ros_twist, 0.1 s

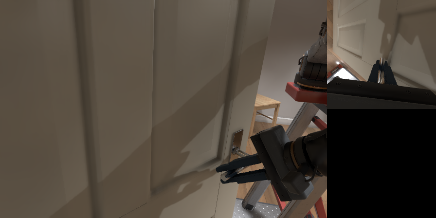R 419 624 1005, 62 -45 -64, 51 -39 77, 16. Camera 485 1086 1332, 18 -92 -36, -98 -21 4

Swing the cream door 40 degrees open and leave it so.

twist: {linear: {x: -0.009, y: 0.009, z: 0.000}, angular: {x: 0.02, y: 0.01, z: -0.05}}
gripper: {position: 0.044}
